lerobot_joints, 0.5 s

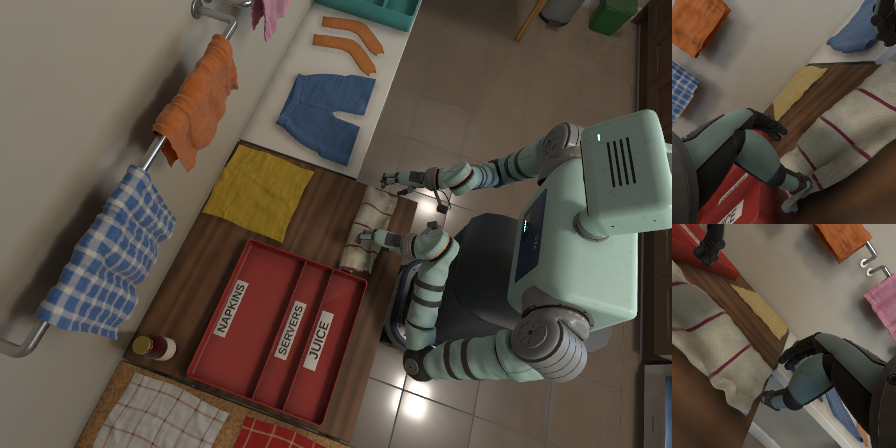R joints 14 20 -30 140 17 -103 67, 427 -128 58, 36 1 -93, 93 4 36, 43, tips 13 11 104, 18 67 105, 4 68 105. L joints 37 22 -47 132 38 -132 105, 433 59 68, 26 0 -97, -97 0 -26, 64, tips 13 -1 104, 18 -77 105, 3 -77 105. Torso joints 202. Base. Camera 501 429 1024, 4 -38 -92, -95 -31 8
{"right_j1.pos": 14.1, "right_j2.pos": 19.5, "right_j3.pos": -30.4, "right_j4.pos": 139.9, "right_j5.pos": 16.5, "right_j6.pos": -102.9, "right_j7.pos": 67.0, "right_grip.pos": 54, "right_thumb_x.pos": 12.8, "right_thumb_y.pos": 11.4, "right_thumb_z.pos": 104.3, "right_index_x.pos": 17.5, "right_index_y.pos": 67.2, "right_index_z.pos": 105.4, "right_middle_x.pos": 3.5, "right_middle_y.pos": 67.7, "right_middle_z.pos": 105.3, "left_j1.pos": 37.1, "left_j2.pos": 22.0, "left_j3.pos": -46.7, "left_j4.pos": 132.2, "left_j5.pos": 37.7, "left_j6.pos": -131.9, "left_j7.pos": 104.6, "left_grip.pos": 79, "left_thumb_x.pos": 12.6, "left_thumb_y.pos": -1.0, "left_thumb_z.pos": 104.4, "left_index_x.pos": 18.1, "left_index_y.pos": -77.4, "left_index_z.pos": 105.4, "left_middle_x.pos": 3.3, "left_middle_y.pos": -77.3, "left_middle_z.pos": 105.2, "t1.pos": 201.7, "forward.pos": 0.0, "left.pos": 0.0, "turn_left.pos": 0.0}

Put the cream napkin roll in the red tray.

{"right_j1.pos": 20.8, "right_j2.pos": 17.0, "right_j3.pos": -19.0, "right_j4.pos": 134.7, "right_j5.pos": 35.5, "right_j6.pos": -112.1, "right_j7.pos": 62.3, "right_grip.pos": 54, "right_thumb_x.pos": 12.9, "right_thumb_y.pos": 11.6, "right_thumb_z.pos": 104.3, "right_index_x.pos": 17.5, "right_index_y.pos": 66.9, "right_index_z.pos": 105.4, "right_middle_x.pos": 3.6, "right_middle_y.pos": 67.7, "right_middle_z.pos": 105.3, "left_j1.pos": 40.1, "left_j2.pos": 13.7, "left_j3.pos": -39.4, "left_j4.pos": 123.9, "left_j5.pos": 47.6, "left_j6.pos": -138.1, "left_j7.pos": 102.1, "left_grip.pos": 79, "left_thumb_x.pos": 12.7, "left_thumb_y.pos": -1.7, "left_thumb_z.pos": 104.4, "left_index_x.pos": 18.0, "left_index_y.pos": -77.6, "left_index_z.pos": 105.4, "left_middle_x.pos": 3.3, "left_middle_y.pos": -77.6, "left_middle_z.pos": 105.2, "t1.pos": 201.4, "forward.pos": 0.1, "left.pos": 0.1, "turn_left.pos": 0.0}
